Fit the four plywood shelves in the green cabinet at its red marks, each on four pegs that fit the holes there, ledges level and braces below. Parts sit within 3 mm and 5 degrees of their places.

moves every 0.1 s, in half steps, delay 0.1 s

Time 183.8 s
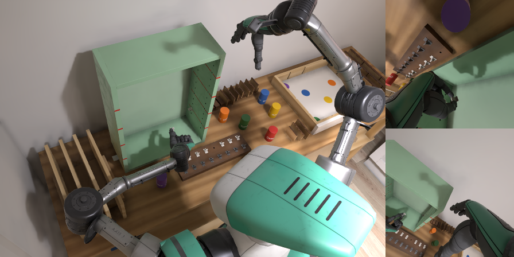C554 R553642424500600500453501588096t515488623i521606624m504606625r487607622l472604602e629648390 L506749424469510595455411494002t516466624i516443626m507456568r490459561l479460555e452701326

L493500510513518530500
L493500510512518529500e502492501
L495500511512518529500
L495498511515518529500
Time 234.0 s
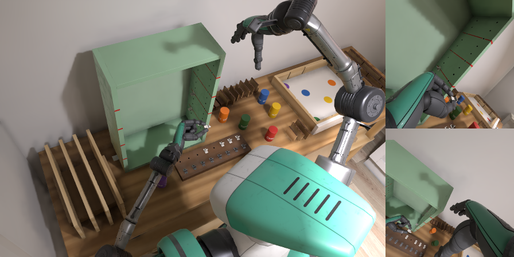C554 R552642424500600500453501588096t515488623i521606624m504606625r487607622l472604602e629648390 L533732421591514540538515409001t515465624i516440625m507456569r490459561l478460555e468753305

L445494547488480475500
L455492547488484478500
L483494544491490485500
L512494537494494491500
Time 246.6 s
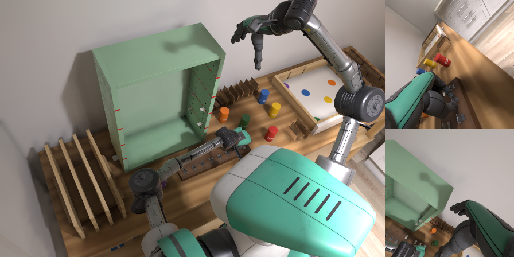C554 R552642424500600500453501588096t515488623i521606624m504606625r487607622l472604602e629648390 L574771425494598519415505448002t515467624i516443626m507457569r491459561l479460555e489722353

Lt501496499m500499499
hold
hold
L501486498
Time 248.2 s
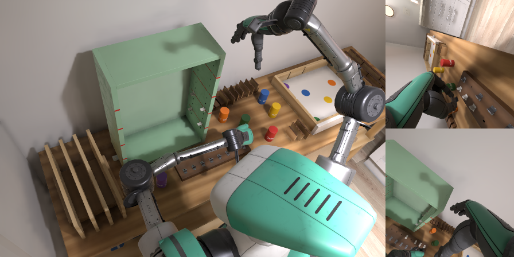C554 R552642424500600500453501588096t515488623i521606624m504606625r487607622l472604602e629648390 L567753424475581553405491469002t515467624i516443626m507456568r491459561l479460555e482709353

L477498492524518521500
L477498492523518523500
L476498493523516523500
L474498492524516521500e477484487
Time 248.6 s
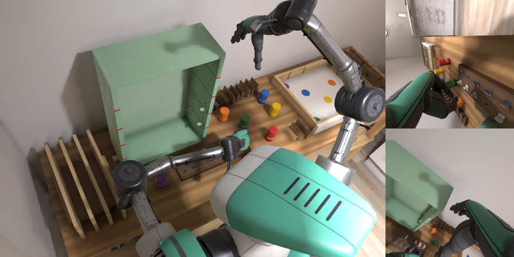C554 R552642424500600500453501588096t515488623i521606624m504606625r487607622l472604602e629648390 L562752423471565570404480479002t515467624i516443626m507456568r491459561l479460555e478707351

L474498492525518524500
L472498491525518524500
L471500493523516523500
L470498495523516523500
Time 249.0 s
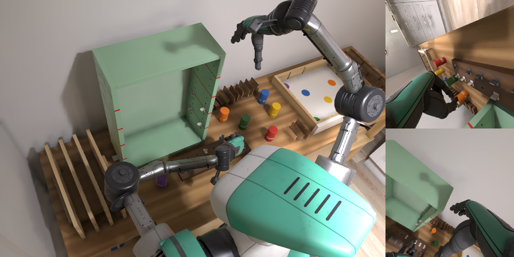C554 R553642424500600500453501588096t515488623i521606624m504606625r487607622l472604602e629648390 L556751422472545585407467487002t515467624i516443626m507456568r491459561l479460555e472704348

L470496495524518521500
L469498492524518521500
L468498493525516524500
L469496496525516524500
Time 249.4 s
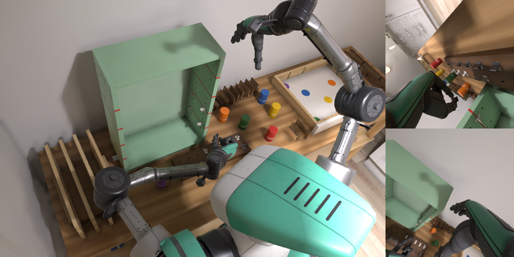C554 R552642424500600500453501588096t515488623i521606624m504606625r487607622l472604602e629648390 L550750421478525594412453492002t515467624i516443626m507456568r491459561l479460555e466703343

L469494496525516524500
L468494498525514524500
L467492500525514524500e476492475
L468492501525514524500
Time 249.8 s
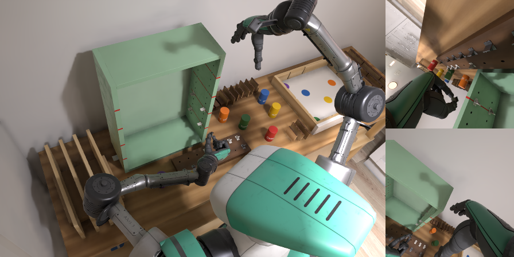C554 R552642424500600500453501588096t515488623i521606624m504606625r487607622l472604602e629648390 L543748420487503599421440491002t515467624i516443626m507456568r491459561l479460555e461703338

L469490503525514524500
L468490505524514525500
L467490507524514525500
L468488508524514525500
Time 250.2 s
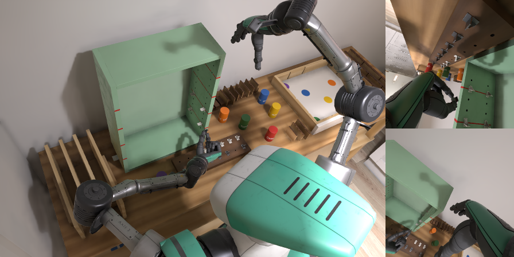C554 R552642424500600500453501588096t515488623i521606624m504606625r487607622l472604602e629648390 L537745421499483599432428487002t515467624i516443626m507456568r491459561l479460555e456702332

L470488509524514525500
L473486511524514525500
L475486512524512525500
L475484512523512527500
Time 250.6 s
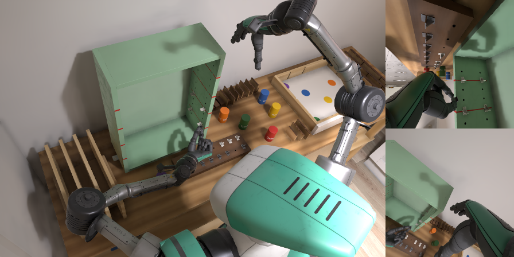C554 R552642424500600500453501588096t515488623i521606624m504606625r487607622l472604602e629648390 L531742423514467593445419480002t515467624i516443626m507456568r491459561l479460555e452703326

L475484512523512527500
L474482514523512527500
L478482515520512528500e493492488
L478480515519510529500e496488492
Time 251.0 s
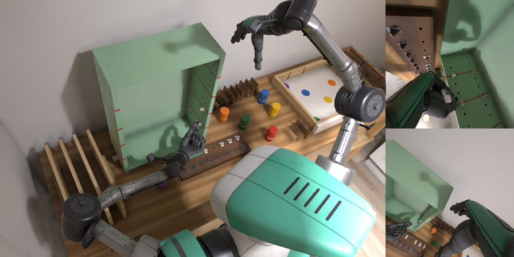C554 R552642424500600500453501588096t515488623i521606624m504606625r487607622l472604602e629648390 L526738426531457585460413470002t515467624i516443626m507456568r491459561l479460555e450703322

L481478514521510530500e496494492
L483478515521512530500e497498493
L483478518521510530500
L485478516519510529500
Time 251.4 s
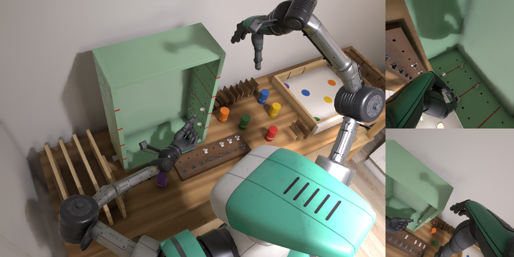C554 R552642424500600500453500588096t515488623i521606624m504606625r487607622l472604602e629648390 L523733429548454575478411459002t515467624i516443626m507456568r491459561l479460555e449702321

L487476516518510531500
L488476518518508531500
L490474519518508531500
L491474518518508531500
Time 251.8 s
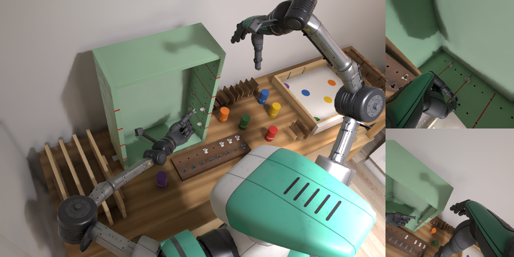C554 R552642424500600500453501588096t515488623i521606624m504606625r487607622l472604602e629648390 L521729432563457565495415448002t515467624i516443626m507456568r491459561l479460555e449701320

L491474518517506533500
L491474518517506533500
L492472519518506534500
L492476516517504533500
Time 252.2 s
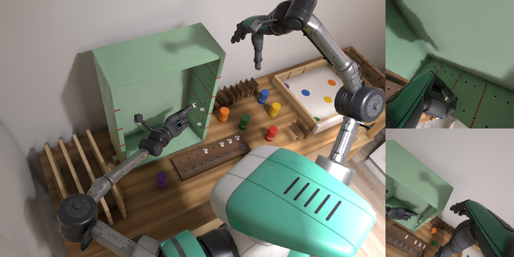C554 R553642424500600500453501588096t515488623i521606624m504606625r487607622l472604602e629648390 L519723436576467556512423438002t515467624i516443626m507456568r491459561l479460555e449700321

L492472519517504533500
L492472519517504533500
L493474517517504533500e503504507
L493472517517504533500e503504507
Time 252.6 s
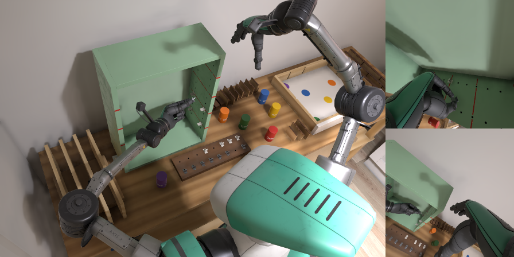C554 R553642424500600500453501588096t515488623i521606624m504606625r487607622l472604602e629648390 L518718440585480549528437428002t515467624i516443626m507456568r491459561l479460555e450697322

L491476521517502533500e504504508
L491474521518500534500e504510508
L490476519517500533500e504506508
L490476519517500533500
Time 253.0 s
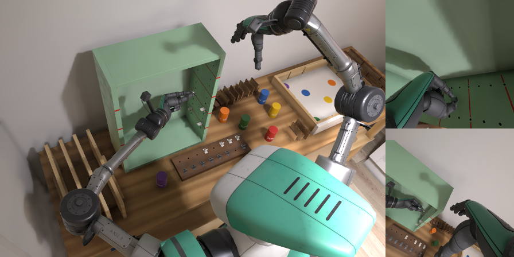C554 R552642424500600500453500588096t515488623i521606624m504606625r487607622l472604602e629648390 L517714444588496547540455420002t515467624i516443626m507456568r491459561l479460555e451698324

L490476519517500533500
L488480518517500533500
L486480522517500533500
L488482521516498530500
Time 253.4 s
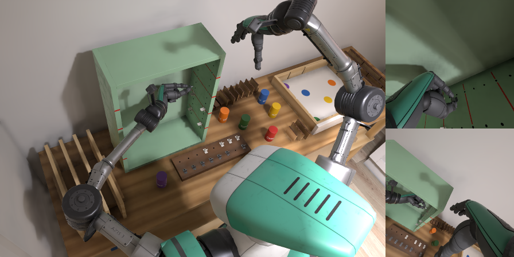C554 R552642424500600500453501588096t515488623i521606624m504606625r487607622l472604602e629648390 L514710448588512547548477416002t515467624i516443626m507456568r491459561l479460555e452696326

L493484522516498527500
L502490526511500519500
L516492527508500510500
L522498522503500502500
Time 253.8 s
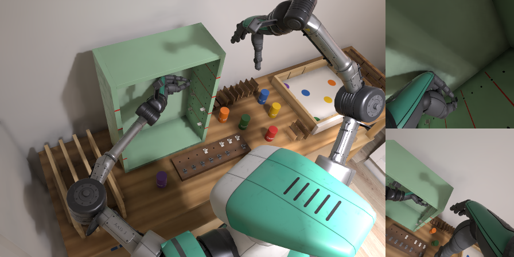C554 R552642424500600500453501588096t515488623i521606624m504606625r487607622l472604602e629648390 L513707453584523548551494414002t515467624i516443626m507456568r491459561l479460555e455694329

L522502514499500497500
hold
L503500502
hold
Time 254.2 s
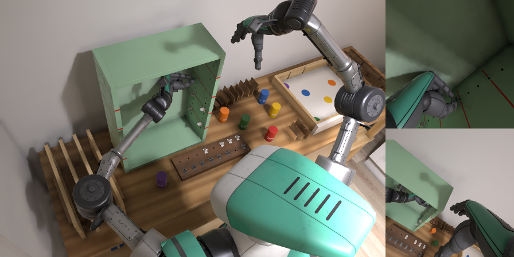C554 R553642424500600500453501588096t515488623i521606624m504606625r487607622l472604602e629648390 L517707456585522549551494414002t515467624i516443626m507456568r491459561l479460555e457696333

hold
L503492499505498496500
L501486498507496493500
L498488499
hold
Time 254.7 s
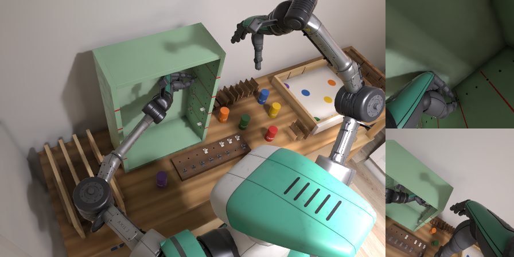C554 R553642424500600500453501588096t515488623i521606624m504606625r487607622l472604602e629648390 L517706456584519550552495415002t515467624i516443626m507456568r491459561l479460555e457700333

L500498500503500499500
hold
L500500500500500500500
hold
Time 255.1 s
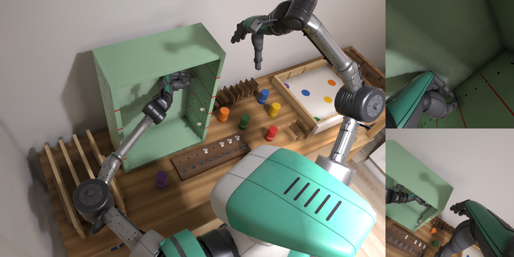C554 R553642424500600500453501588096t515488623i521606624m504606625r487607622l472604602e629648390 L517706456584518551552496415002t515467624i516443626m507456568r491459561l479460555e457701333

hold
L503502502
L505504503
L503502502
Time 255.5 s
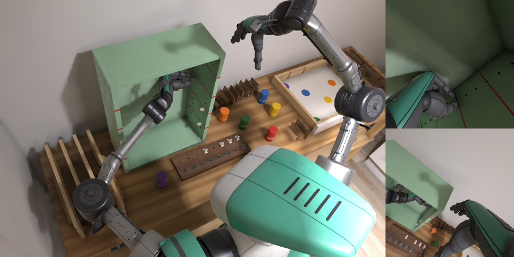C554 R552642424500600500453501588096t515488623i521606624m504606625r487607622l472604602e629648390 L517706456584518551552496415002t515467624i516443626m507456568r491459561l479460555e457701333

L502500501
L502500501503500499500
hold
L500500500500500500500
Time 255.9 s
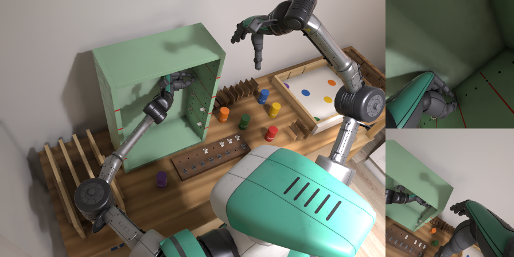C554 R552642424500600500453501588096t515488623i521606624m504606625r487607622l472604602e629648390 L518706457584517551552496415002t515467624i516443626m507456568r491459561l479460555e458702334

L501500498
L501498498
L500498500
L502498501
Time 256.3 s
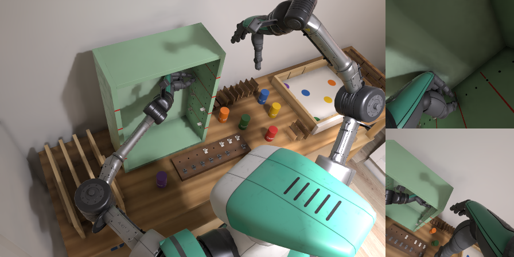C554 R552642424500600500453501588096t515488623i521606624m504606625r487607622l472604602e629648390 L518706457584517551552496415002t515467624i516443626m507456568r491459561l479460555e458703334

hold
hold
L500500500
hold
